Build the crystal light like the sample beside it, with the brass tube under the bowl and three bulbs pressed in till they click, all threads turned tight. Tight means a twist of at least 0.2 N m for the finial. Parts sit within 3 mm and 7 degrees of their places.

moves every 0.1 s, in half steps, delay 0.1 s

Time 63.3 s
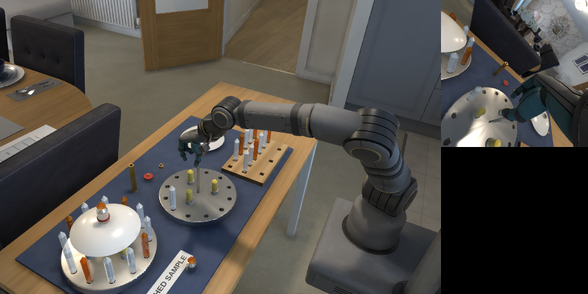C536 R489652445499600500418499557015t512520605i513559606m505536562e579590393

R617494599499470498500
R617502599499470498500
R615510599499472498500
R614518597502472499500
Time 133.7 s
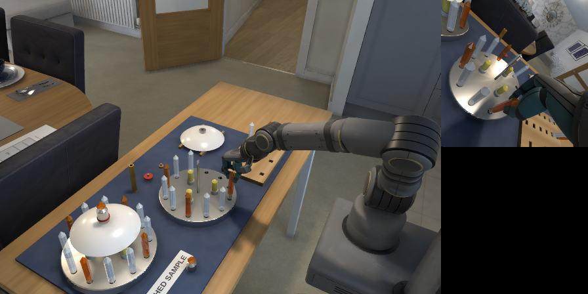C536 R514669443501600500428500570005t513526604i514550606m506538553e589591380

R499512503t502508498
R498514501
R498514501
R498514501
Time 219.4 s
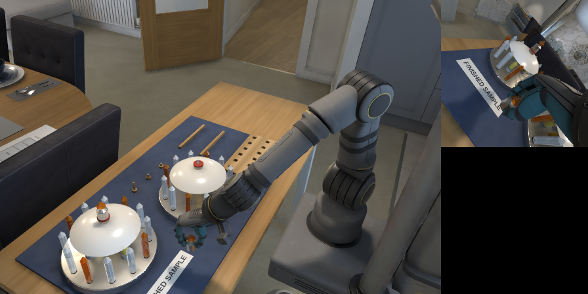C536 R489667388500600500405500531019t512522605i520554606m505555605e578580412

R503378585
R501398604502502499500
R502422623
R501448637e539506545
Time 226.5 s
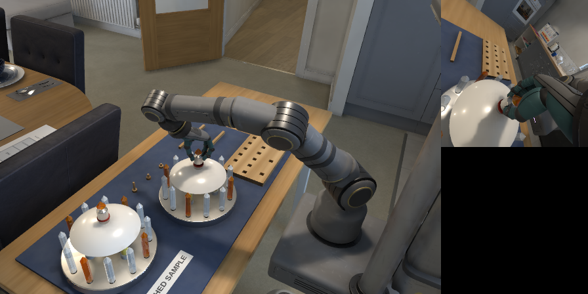C536 R490655449501600501594499533018t512523604i521554605m505555605e538601408

R500502500498442501500t500499500i500501500m500501500
R498502501498404501500t500499500i500501500m500501500
R500502500500372500500t500498500i500502500m500502500
R500500500500356500500t500498500i500502500m500503500
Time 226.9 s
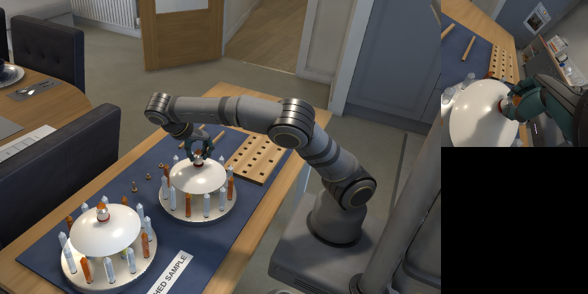C536 R490655449500600500580500560022t513521604i521556606m505557605e546595405

R500500500500350500500t500496500i499506500m500505500
R499500498500348500500i499505500m500503500
R499502498500348500500t500498500i499503500
R501502497500348500500
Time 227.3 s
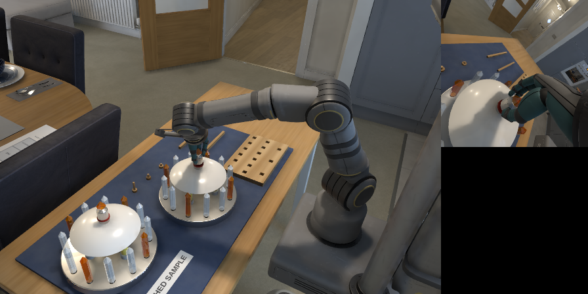C536 R490655449500600500513500599030t512518604i520561606m505561605e565584409

R501502497500350500500
R501502497500350500500
R502500499501356502500e586496563
R501498502501360502500e568504572
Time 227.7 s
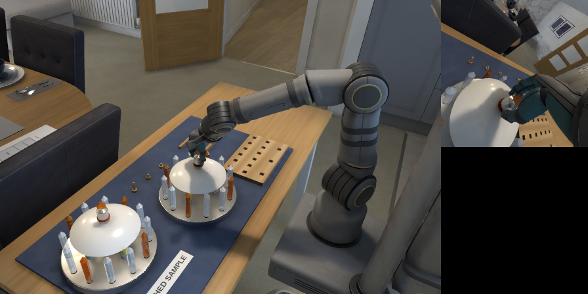C536 R490656448501600499445501584031t512518604i520561606m505561605e579581417

R500496504501364504500
R500498504501362504500
R500502504501358502500
R500508504500352500500
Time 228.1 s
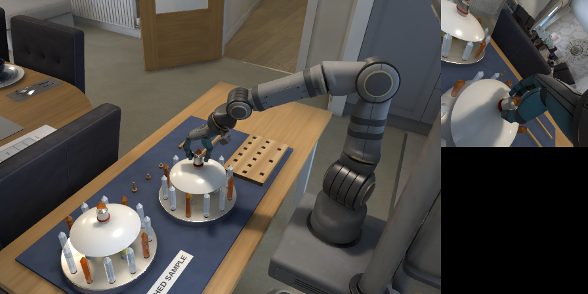C536 R490654448500600500401500516031t512518604i520561606m505561605e590584437

R500514504499348498500
R499516503499348498500
R499514503498348501500
R499510503498348501500
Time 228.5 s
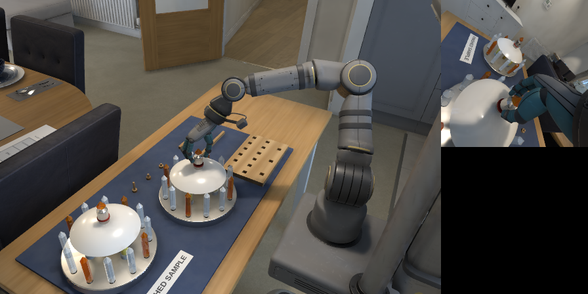C536 R490655449501600501420501441031t512518604i520561606m505561605e585603465

R499508503498348501500
R501506502500348500500
R500504500499348498500
R500502500499350498500e359536458
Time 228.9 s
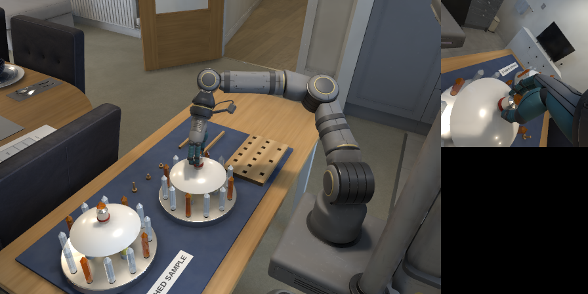C536 R490656449500600500478500403031t512518604i520561606m505561605e571615471

R500498500499378498500
R500496500500420500500e433498459
hold
hold
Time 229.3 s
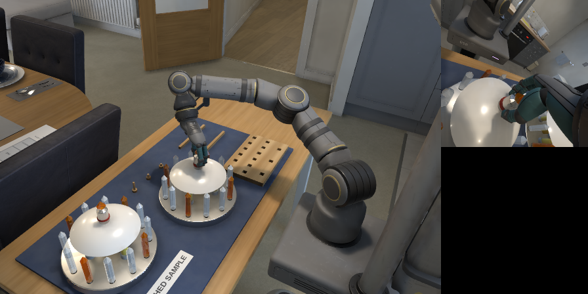C536 R490657449500600499547499412031t512518604i520561606m505561605e552619464

hold
hold
Rt500501500i500498500m500499500
R500498500500506500500t500505500i500494500m500495500
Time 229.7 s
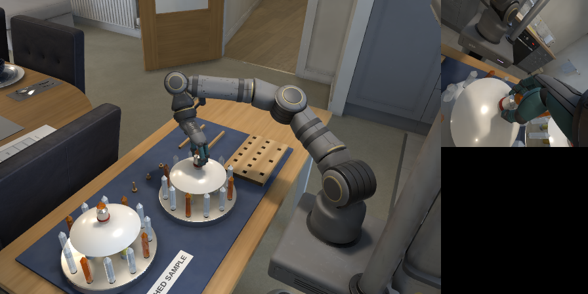C536 R490657449500600500551500414030t512518604i520561606m505561605e551619464

R502498499500510500500i500494500m500495500
R503498501500514500500t500505500i500493500m500495500
R503498501500520500500t500504500i500493500m500495500
R501500502500554500500t500499500i500499499m500495500
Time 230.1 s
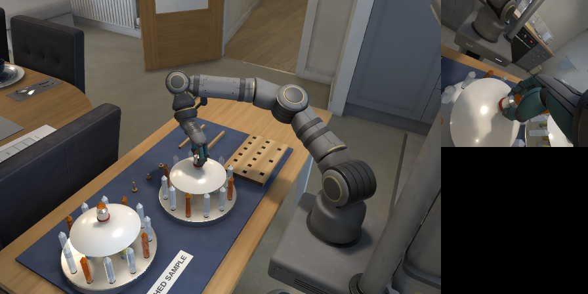C536 R490656449500600500546500411021t512522605i520555606m505556606e552619464

R501500502500594500500t501504499i499496499m500498499
R501500502500626500500t502512497i499494498m500496498
R501498502500642500500t503518495i498490497m500493496
R500498500498648501500m499492496
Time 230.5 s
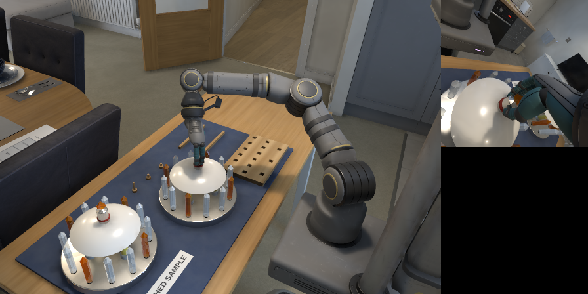C536 R490657449500600501501501400019t512523604i520554606m506555606e562615468

R502498499498652501500i498490497e632408458
R502498499498652501500
R502498499498652501500
R500496500499652503500t503517495
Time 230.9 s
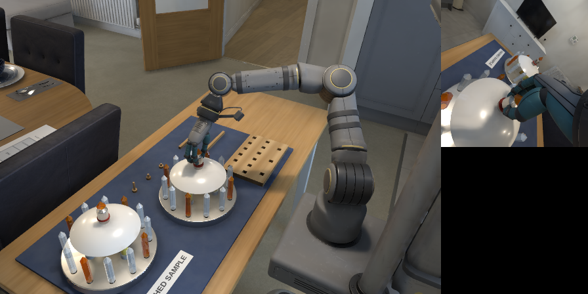C536 R490656449501600501429501429018t512523604i520554606m505554605e582603464

R500496500499650503500
R500498500501644502500e499406303
R500500500501634502500
R498502501500624500500
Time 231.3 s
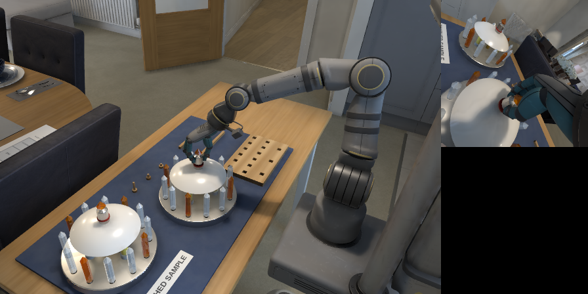C536 R490656449501600501400501500018t512524604i520554606m505555606e589585439

R498504501498620501500
R498502501498618501500
R499502503499626503500
R499500503501636504500
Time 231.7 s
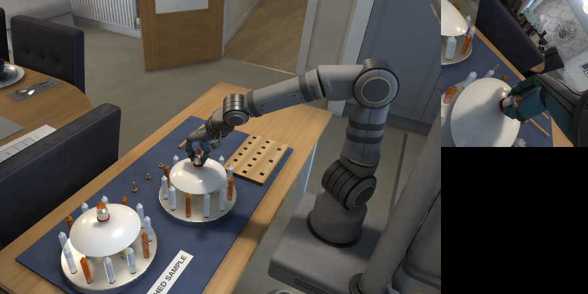C536 R490657448502600499425502566017t512524604i520554606m505555605e582580419

R499500503503646503500
R501498502504650500500
R501498502504652499500e378536440
R501500502502652499500
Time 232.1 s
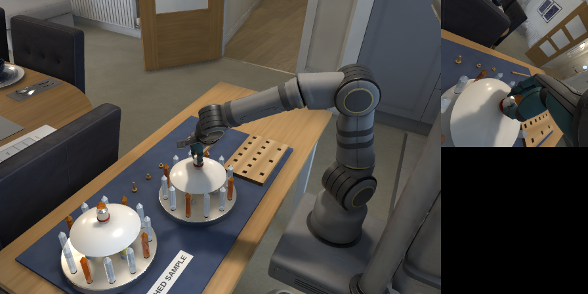C536 R490657449500600499483501599017t512524604i520553606m505555605e572581414

R501498502502652499500
R502498499502652499500
R502500499500652500500
R502500499500646500500
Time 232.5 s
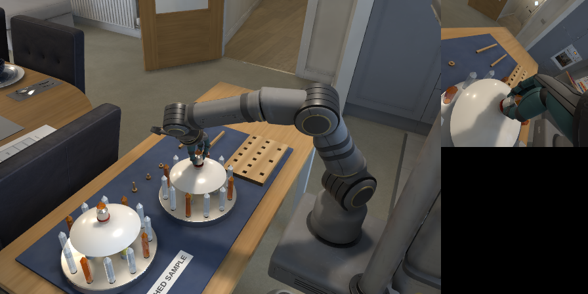C536 R490657449500600500560500580017t512523604i520553606m505554605e552590406

R502498499499610498500
hold
R499498498
hold
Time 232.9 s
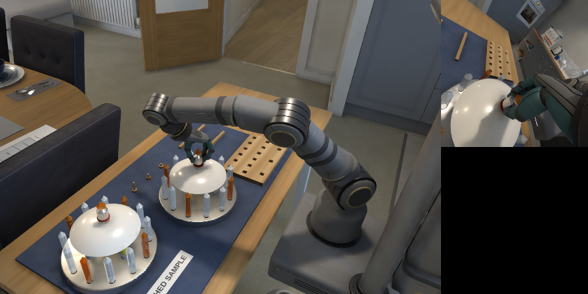C536 R490657449500600501594499535017t512524604i520553606m505554605e538600409

R499498498498504501500
hold
hold
R501500502500500500500
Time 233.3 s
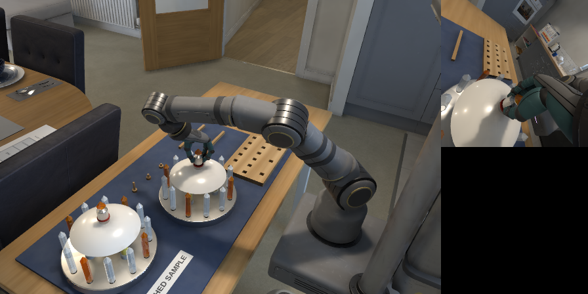C536 R490657449500600500594500533017t512524604i520553606m505554605e538601409

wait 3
R499498498498492501500t502515495i499492497m500493498
R499498498498480501500t501507498i500496499m500497499
R499498496498442501500t500499500i500501500m500501500
R501498497498402501500
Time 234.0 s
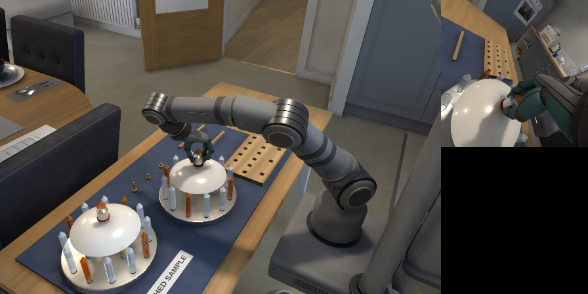C536 R490657449500600501593500536018t512523604i520553605m504555605e539600409

R501498497498370501500t500499500i499502500m500502500
R501496497500356500500t500498500i500502500m500502500
R501496497500350500500t500497500i500503500m500504500
R501498497500348500500t500496500i500506499m500504500
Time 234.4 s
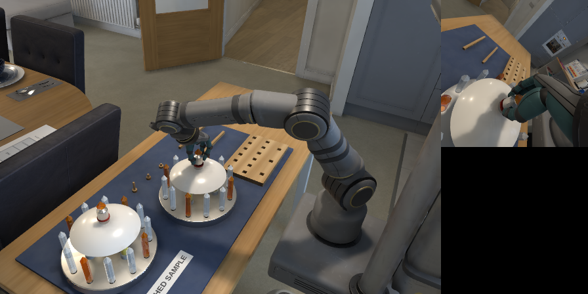C536 R490657449500600500551500586023t512521604i520556606m504557605e555588407

R501498497500348500500m501503500
R501500497500348500500t500499500i500503500
R501500497500348500500
R501500497500352500500t501500500
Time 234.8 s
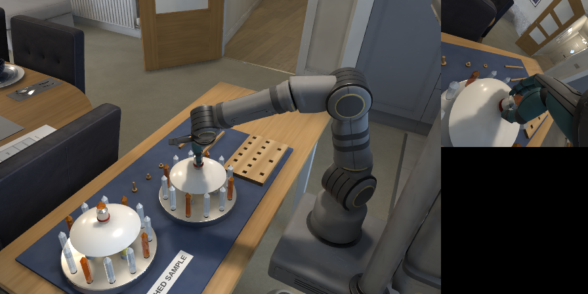C536 R490657449501600499473501596031t512518604i520562605m505561605e574581415

R499498498501362502500
R501498502501376504500e558500544
R499498503501384504500
R500496504501388504500
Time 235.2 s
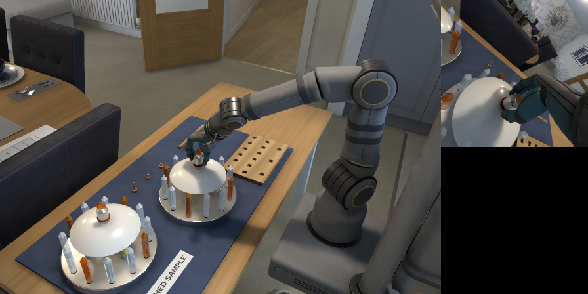C536 R490657448501600499415502553031t513518604i520561605m505561605e585580421

R498496505501388504500e519518589
R498496505501382502500
R500502504500370500500
R500508504500360500500
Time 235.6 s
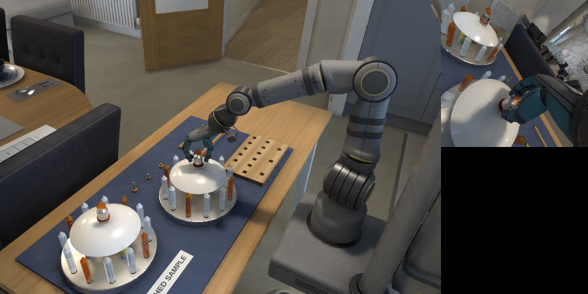C536 R490655448500600500400500504031t513518604i520561605m505561605e588582431

R500512504500352500500
R500512504500350500500
R499510503500348500500
R499508503499348498500
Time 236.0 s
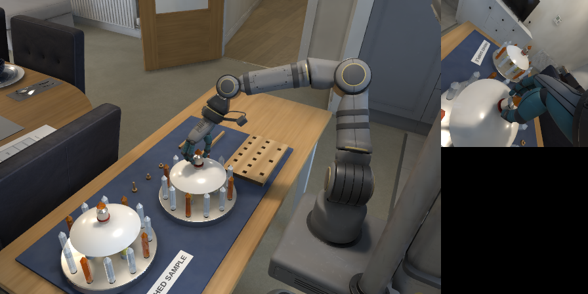C536 R490656449500600500425500434031t513518604i520561605m505561605e584596458

R501506502499348498500
R501504502499350498500
R501502502500350500500
R500500500500374500500
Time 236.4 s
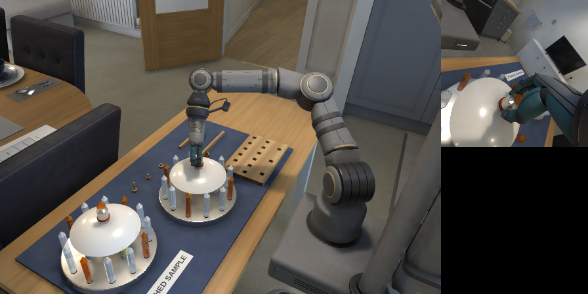C536 R490657449500600500496500400031t513518604i520561605m505561605e566612467

R500498500499416498500
hold
hold
hold
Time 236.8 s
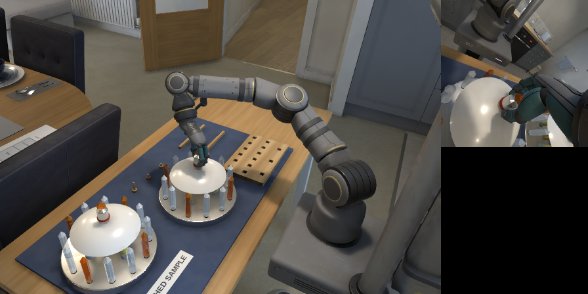C536 R490657449500600499549499413031t513518604i520561605m505561605e551618463

hold
hold
R502498499501504502500t500505500i500495500m500496500
R502498499501508502500
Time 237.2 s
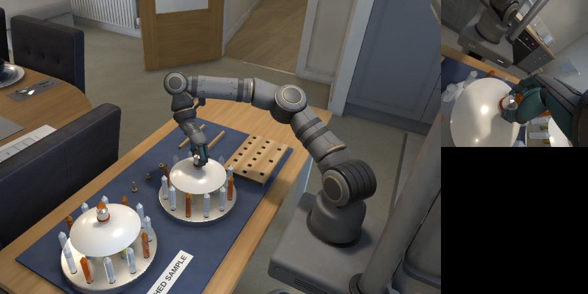C536 R490657449501600500550499414030t513518604i520561605m505561605e551618463

R502498499500512500500i500494500m500496500
R501498502500522500500t500504500i500494500m500496500
R501498502500556500500t500499500i500494500m500496500
R500498500500594500500i500499500m500496500e584462523
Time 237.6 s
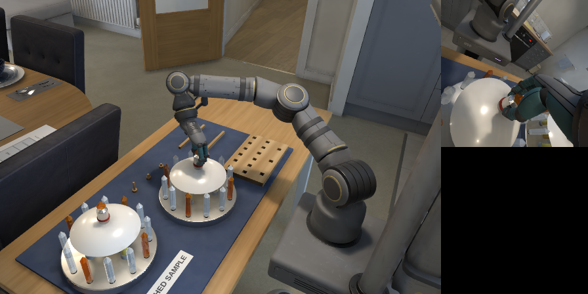C536 R490657449500600500540500408021t513521605i520554606m505556605e554617465

R503498501500626500500t500505499i499497499m500499499
R500498500500642500500t501512497i499494498m500496498
R500498500500650500500t502518495i499491497m499493497
R500498500498652501500i499490497m499492497
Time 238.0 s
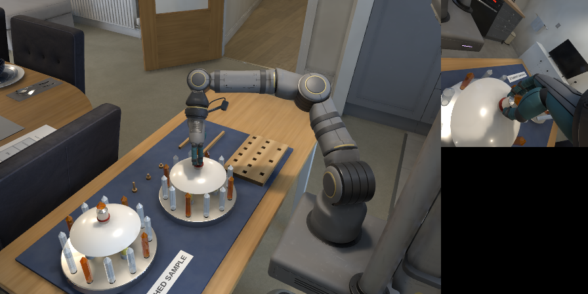C536 R490657449500600501482501402019t512523604i520554606m506555605e567611467

R500498500498652501500t502517495i498490497m499491497
R500498500499650503500m500492497
R500496500499650503500e556386339
R500496500499648503500
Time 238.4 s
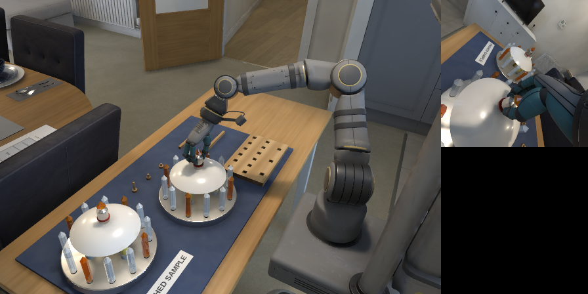C536 R490656449501600501411501454018t512523604i520553606m505555605e587592452

R500498500501640502500e499418312
R500500500500630500500e485448343
R500502500500622500500
R500502500498616501500
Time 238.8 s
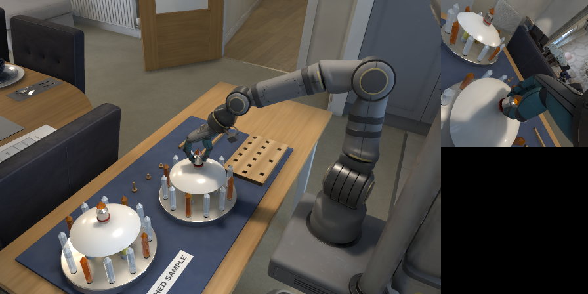C536 R490656448501600501401501516018t512524604i520554606m505555605e588582430

R498500501499614503500
R498500501501620502500
R498498501503632501500
R498498501504642500500
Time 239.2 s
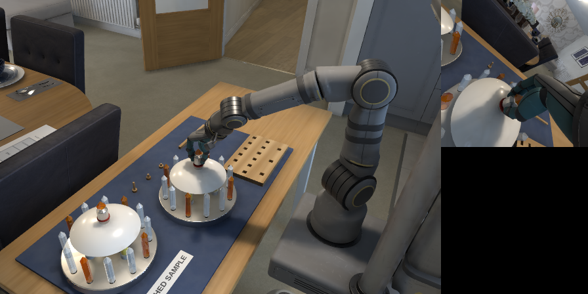C536 R490657448501600499429502571017t512524604i520553606m505556605e583580419

R498498501504648500500
R498498501504650500500e381534441
R500498500502650499500
R500498500502650499500
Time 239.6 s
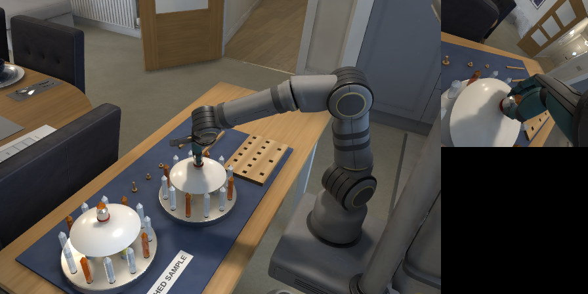C536 R490657449500600499500501600017t512523604i520553605m505554605e568582412

R499498498502650499500
R499498498502650499500
R499498498499650498500
R499498498499618498500
